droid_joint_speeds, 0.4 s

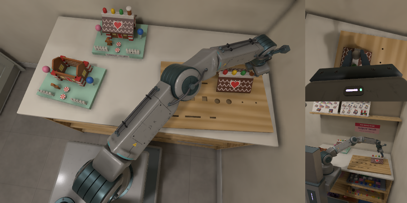R joints 29 71 -46 43 37 50 15, 606 -586 127, 16 -45 -88, -94 -33 0, 25. Torso joints 524. Base. Camera 144 -149 797, 34 5 -94, 13 -99 0

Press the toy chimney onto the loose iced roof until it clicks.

[0.00, 0.02, 0.00, 0.00, 0.00, -0.02, 0.01, 0.65, 0.000, 0.000, 0.000, 0.000]
